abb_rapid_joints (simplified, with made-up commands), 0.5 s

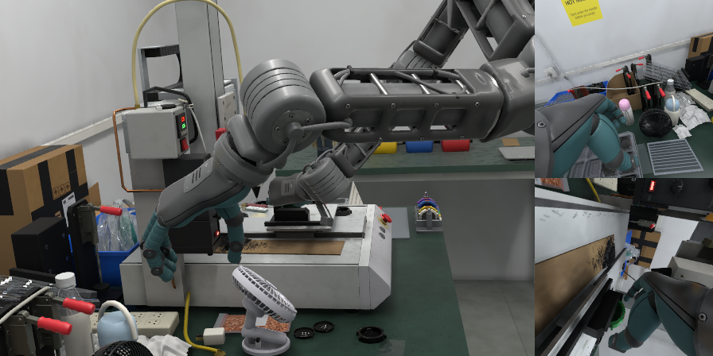R joints 34 -6 -92 54 -27 -96 46, 472 -27 211, 27 -87 -41, 95 30 1, 43, tips 15 7 125, 15 88 125, 7 43 73, -10 41 64. L joints -40 30 63 94 78 -66 -17, 230 690 367, 16 -29 -94, -88 -48 0, 60, tips 15 -9 125, 21 -84 125, 5 -84 125, -13 -85 122. Torso joints 623. Base. Camera -185 1267 629, 47 -85 -24, -88 -47 -7
T_ROB_R: MoveAbsJ [33.6,-6.2,-92.2,53.6,-27.5,-95.9,45.8], v10, fine, tool0;
T_ROB_R: g_MoveTo 43.3;
T_ROB_R: Set_thumb [15.1,7.3,124.6];
T_ROB_R: Set_index [15.2,88.1,125.4];
T_ROB_R: Set_middle [6.6,43.0,72.9];
T_ROB_R: Set_ring [-9.8,40.8,64.4];
T_ROB_L: MoveAbsJ [-39.7,30.1,62.9,94.0,77.5,-66.2,-17.4], v10, fine, tool0;
T_ROB_L: g_MoveTo 59.6;
T_ROB_L: Set_thumb [14.7,-9.3,124.6];
T_ROB_L: Set_index [21.1,-83.8,125.1];
T_ROB_L: Set_middle [4.5,-83.9,125.1];
T_ROB_L: Set_ring [-12.7,-85.0,121.7];
Set_torso [623.0];
Set_base [0.0,0.0,0.0];

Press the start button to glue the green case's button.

T_ROB_R: MoveAbsJ [31.0,5.2,-92.8,75.8,-29.9,-103.1,46.5], v200, fine, tool0;
T_ROB_R: g_MoveTo 42.4;
T_ROB_R: Set_thumb [15.0,7.1,124.6];
T_ROB_R: Set_index [15.1,86.5,125.4];
T_ROB_R: Set_middle [6.6,43.2,74.5];
T_ROB_R: Set_ring [-9.8,40.4,65.9];
T_ROB_L: g_MoveTo 60.0;
T_ROB_L: Set_thumb [15.0,-9.4,124.6];
T_ROB_L: Set_index [21.1,-84.0,125.1];
T_ROB_L: Set_middle [4.5,-84.1,125.1];
T_ROB_L: Set_ring [-12.8,-85.3,121.7];
